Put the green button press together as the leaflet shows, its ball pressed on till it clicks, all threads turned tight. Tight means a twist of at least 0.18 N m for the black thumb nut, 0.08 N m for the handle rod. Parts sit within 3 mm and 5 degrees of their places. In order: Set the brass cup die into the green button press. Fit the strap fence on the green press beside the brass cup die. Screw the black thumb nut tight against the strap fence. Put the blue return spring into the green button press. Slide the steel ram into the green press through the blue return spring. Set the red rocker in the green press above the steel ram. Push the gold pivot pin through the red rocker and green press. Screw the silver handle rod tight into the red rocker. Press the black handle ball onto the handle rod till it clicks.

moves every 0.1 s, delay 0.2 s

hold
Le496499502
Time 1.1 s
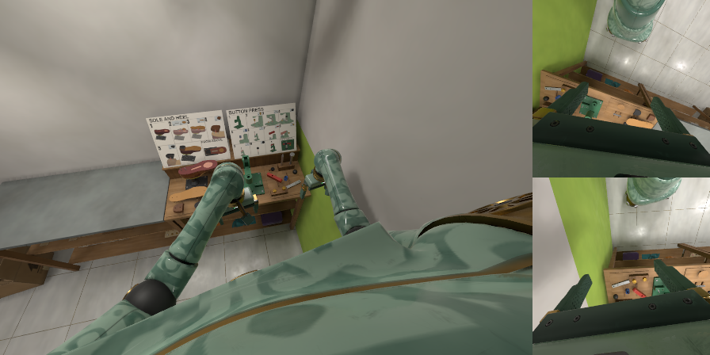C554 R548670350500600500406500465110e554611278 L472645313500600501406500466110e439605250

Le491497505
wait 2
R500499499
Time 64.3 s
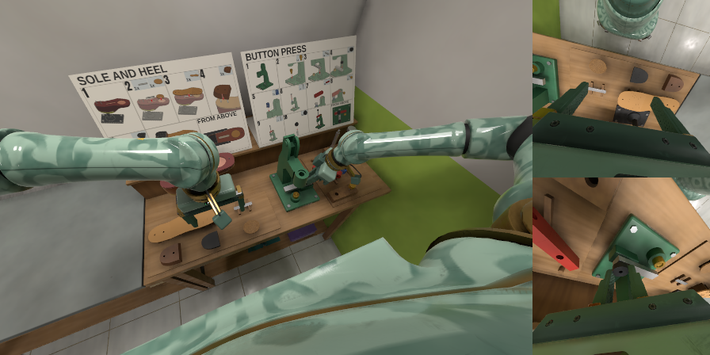C554 R535634345465591523447501416025e610549302 L465608297500600501406500466110e397537277

R500501500499483500500
R500501499499464500500
R499499498500456501500
R499498498500453501500
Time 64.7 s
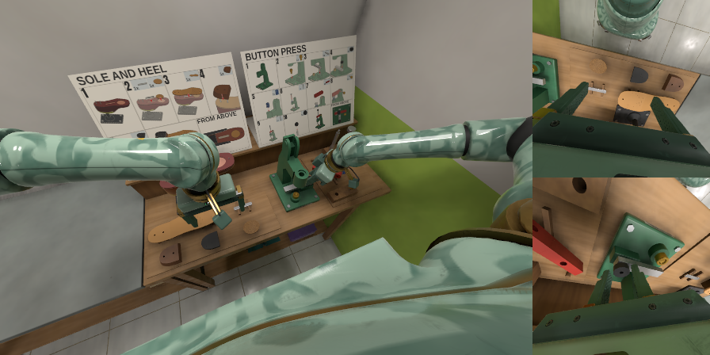C554 R535635345463591516460500408035e610548303 L465608297500600501406500466110e397537276

R499499497500451500500
R499500497500446500500
R499500496499442500500
R500499497499441500500
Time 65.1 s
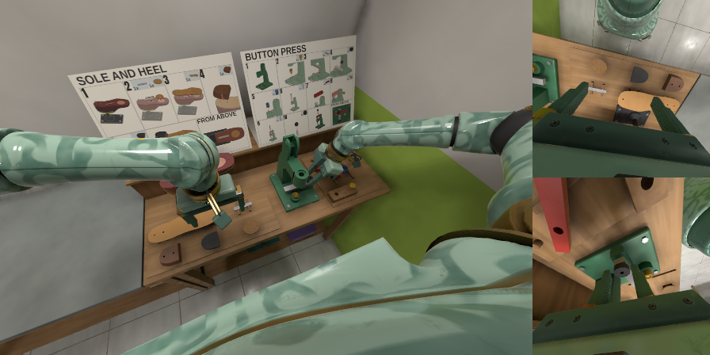C554 R535634344461591488529500404035e604550308 L465608297500600501406500466110e397537276

R501499497500442500500
R502499498500445500500
R502500498500451500500e470503517
R501500499500466500500
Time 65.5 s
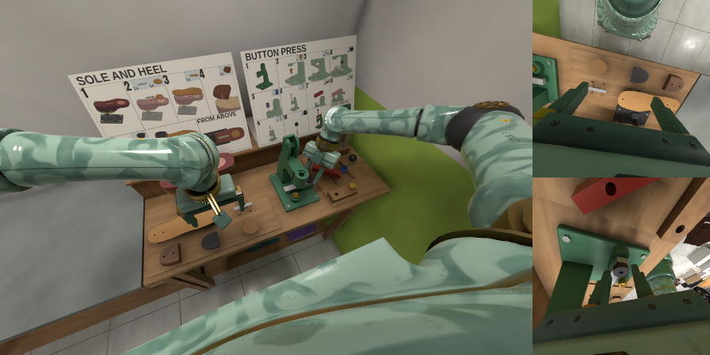C554 R536634343482591462590500456035e592554316 L465608297500600501406500466110e397537276

R501499500500480499500
hold
hold
R499500499501524500483
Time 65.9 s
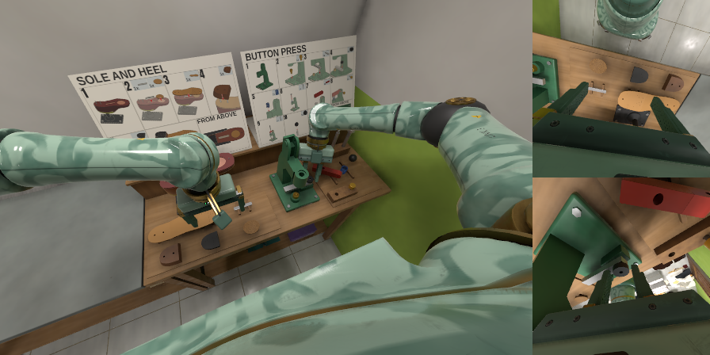C554 R536634343496591458599500490035e585555320 L465608297500600501406500466110e397537276

R498500500501547500500
R498500501500559501500
R498500501500560500500e535491479
R499500502500560500500
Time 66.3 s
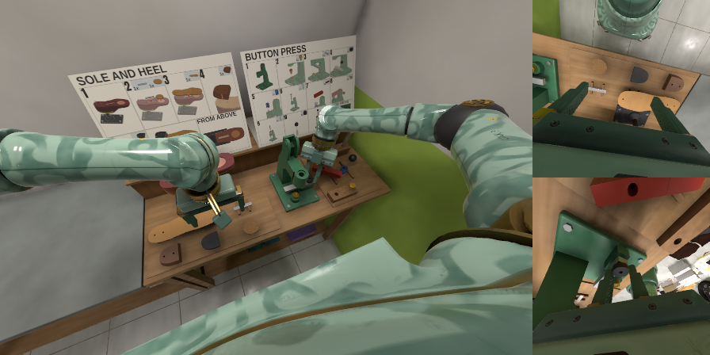C554 R535634343475591466581500441027e594554315 L465608297500600501406500466110e397537277

R499500502500559500500
R500500503499556500500
R500500503499552500500
R501500503499548500500
